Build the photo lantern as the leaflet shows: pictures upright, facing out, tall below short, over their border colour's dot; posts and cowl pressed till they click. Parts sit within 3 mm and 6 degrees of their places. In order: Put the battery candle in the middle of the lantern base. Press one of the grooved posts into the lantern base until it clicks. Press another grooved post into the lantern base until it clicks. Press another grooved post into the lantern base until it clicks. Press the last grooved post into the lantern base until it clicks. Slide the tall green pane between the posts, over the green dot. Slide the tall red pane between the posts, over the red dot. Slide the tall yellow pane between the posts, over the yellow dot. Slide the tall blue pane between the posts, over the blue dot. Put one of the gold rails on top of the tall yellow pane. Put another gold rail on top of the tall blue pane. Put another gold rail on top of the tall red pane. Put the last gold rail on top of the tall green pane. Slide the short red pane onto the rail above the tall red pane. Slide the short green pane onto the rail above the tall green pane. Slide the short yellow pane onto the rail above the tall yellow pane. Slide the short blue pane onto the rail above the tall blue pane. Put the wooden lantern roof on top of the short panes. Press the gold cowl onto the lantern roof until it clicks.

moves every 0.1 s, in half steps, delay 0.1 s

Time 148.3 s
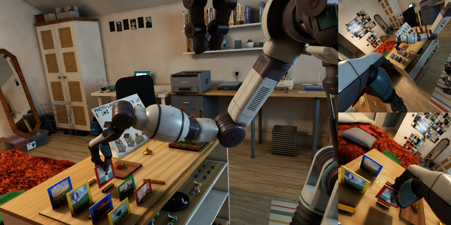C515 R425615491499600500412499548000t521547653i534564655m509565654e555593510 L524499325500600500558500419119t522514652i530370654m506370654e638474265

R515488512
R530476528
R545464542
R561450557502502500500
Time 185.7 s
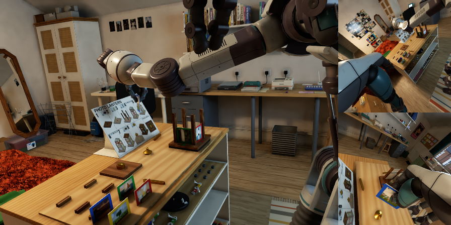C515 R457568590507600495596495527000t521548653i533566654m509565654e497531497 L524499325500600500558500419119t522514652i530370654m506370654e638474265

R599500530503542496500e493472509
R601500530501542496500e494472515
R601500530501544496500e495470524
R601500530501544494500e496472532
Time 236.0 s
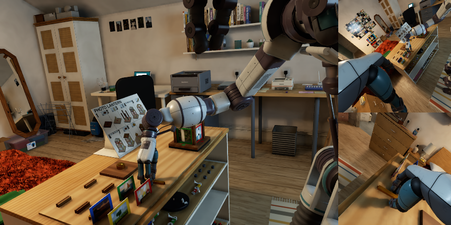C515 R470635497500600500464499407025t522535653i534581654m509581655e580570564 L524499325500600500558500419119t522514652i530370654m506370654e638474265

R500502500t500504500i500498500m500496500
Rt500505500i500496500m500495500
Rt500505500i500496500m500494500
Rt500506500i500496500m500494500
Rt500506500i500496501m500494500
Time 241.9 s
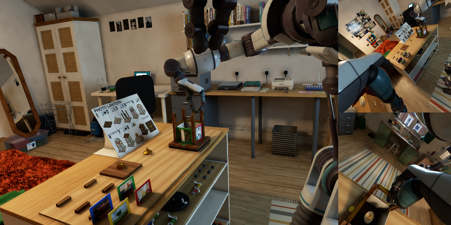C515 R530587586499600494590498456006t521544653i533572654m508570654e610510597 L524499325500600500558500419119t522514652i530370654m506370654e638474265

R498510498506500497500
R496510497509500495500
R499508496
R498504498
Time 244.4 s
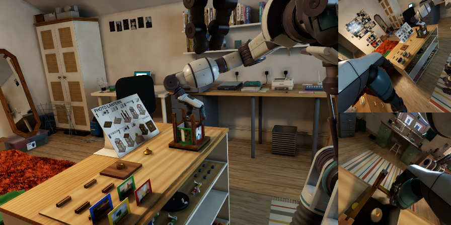C515 R529607585503600499590497456010t521542654i533573655m509572655e606522595 L524499325500600500558500419119t522514652i530370654m506370654e638474265

Rt500495500i500505500m500506500
Rt500491500i500509500m500510500
Rt500492500i500509500m500510500
Ri500505500
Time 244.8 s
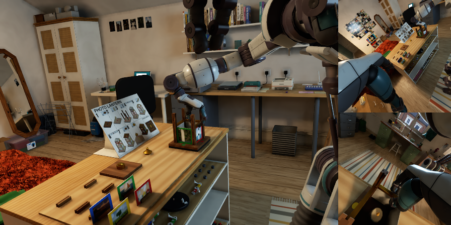C515 R529607585503600499590497456024t521536653i533581655m509580655e606522595 L524499325500600500558500419119t522514652i530370654m506370654e638474265

Ri500501500
hold
R500494500
R500480500
R500460500
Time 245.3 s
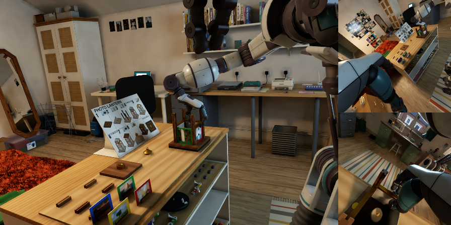C515 R529607585503600499590497456030t521533653i533583655m509584655e606522595 L524499325500600500558500419119t522514652i530370654m506370654e638474265

R500436500
R500420500
R500410498498500500500
R493418489498502500500
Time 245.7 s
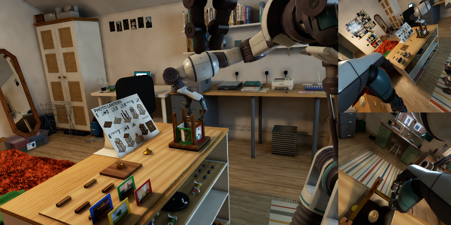C515 R529595585503600500590497456030t521533653i533583655m509584655e608516596 L524499325500600500558500419119t522514652i530370654m506370654e638474265

R479432475498508498500e488488502
R464456453497516496500e468508498
R445478432495522495500e450528493
R433494416495526495500e439536490
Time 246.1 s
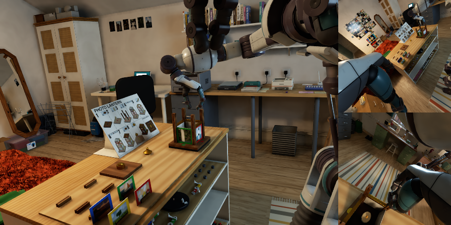C515 R526581580503600498587496451030t521533653i533583655m509584655e606513597 L524499325500600500558500419119t522514652i530370654m506370654e638474265

R427502409495530495500e433530489
R428498407495530495500e435524487
R430500408493530495500e438530483
R428502406492530497500
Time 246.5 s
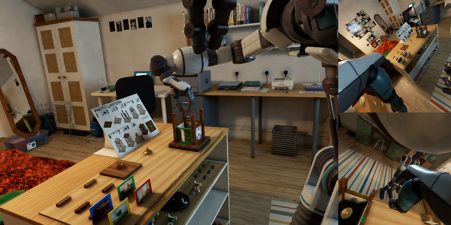C515 R512580563507600495576492435030t521533653i533583655m509584655e593519594 L524499325500600500558500419119t522514652i530370654m506370654e638474265

R428502407494530497500
R428502407494532497500
R428502406494532497500
R428504406494530497500
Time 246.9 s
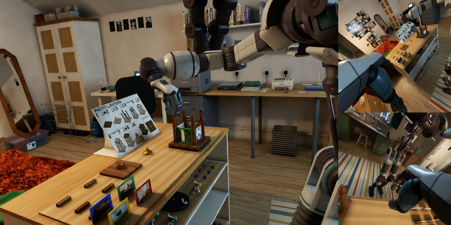C515 R498579544508599490560487421030t521533653i533583655m509584655e581527590 L524499325500600500558500419119t522514652i530370654m506370654e638474265

R428502406494530497500e445532470
R430502408494532497500e449528471
R430502406494532497500e452528469
R430504406492530497500e452530465
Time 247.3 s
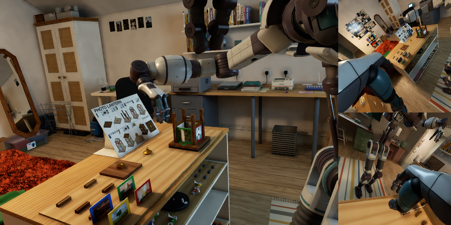C515 R484579525509599485542483411030t521533653i533583655m509584655e569534584 L524499325500600500558500419119t522514652i530370654m506370654e638474265

R428502407492530497500e451538459
R428502407494532497500e453542457
R430504406494532497500e455538458
R430502406494532497500
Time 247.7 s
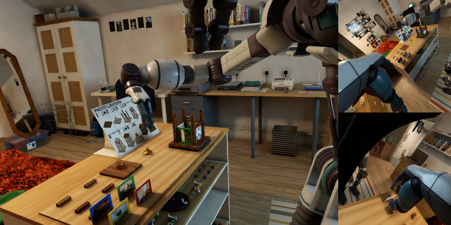C515 R469579506509597480522478405030t521533653i533583655m509584655e559541576 L524499325500600500558500419119t522514652i530370654m506370654e638474265

R428500407494530499500
R430508408494530497500
R431516410494532497500
R433530412494532497500e467526459
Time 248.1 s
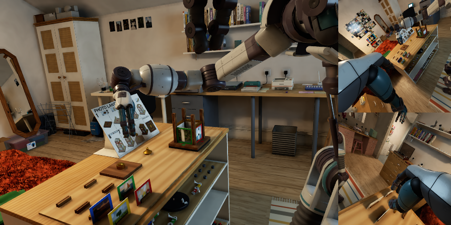C515 R455579487508596475501475403030t521533653i533583655m509584655e549547566 L524499325500600500558500419119t522514652i530370654m506370654e638474265

R439546417496532499500
R440558421496530499500
R440562421494530497500
R440566421494532497500
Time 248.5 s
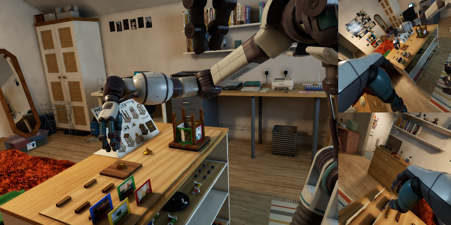C515 R442587470505595471480472406030t521533653i533583655m509584655e542552557 L524499325500600500558500419119t522514652i530370654m506370654e638474265

R442568422496532499500
R442568422496532499500
R442568422496532499500e479532443
R442570424496532497500
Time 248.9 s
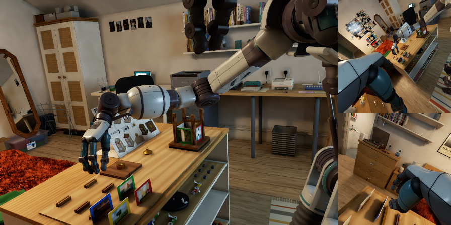C515 R430599454502594467460470413030t521533653i533583655m509584655e537560545 L524499325500600500558500419119t522514652i530370654m506370654e638474265

R444568424496530497500
R451570431496528499500
R461570444498522502500
R475562464498516502500
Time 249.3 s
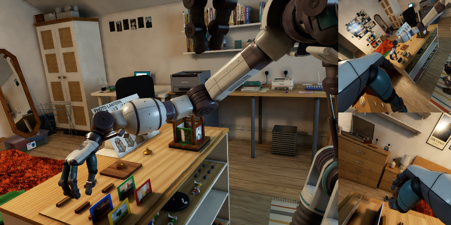C515 R419612439498593464442469424030t521533653i533583655m509584655e532565532 L524499325500600500558500419119t522514652i530370654m506370654e638474265

R486546484
R497530496
R498514500
hold
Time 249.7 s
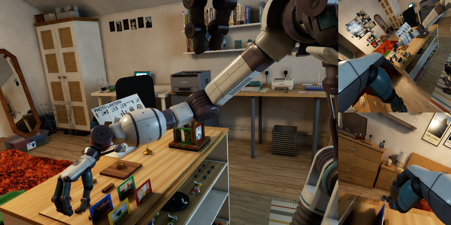C515 R415622434496593463437468429030t521533653i533583655m509584655e531569525 L524499325500600500558500419119t522514652i530370654m506370654e638474265

hold
hold
R502506500
R502512500
R504524501
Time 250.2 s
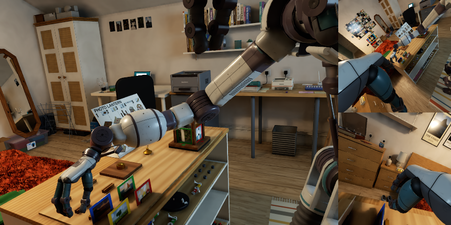C515 R415623434495593463438468429030t521533653i533583655m509584655e531570525 L524499325500600500558500419119t522514652i530370654m506370654e638474265

R502532500502500498500
R502536500e501506492
R502534500e501506492
R502526500e503506494
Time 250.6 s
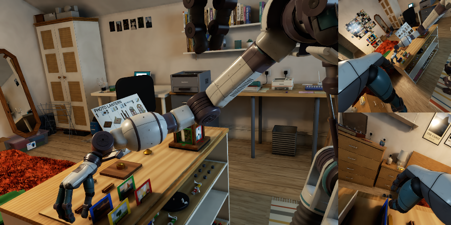C515 R415628434496593464437469428030t521533653i533583655m509584655e532571523 L524499325500600500558500419119t522514652i530370654m506370654e638474265

R500516500e503504494
R501506506e504500501
R505502511e507500509
R507500521
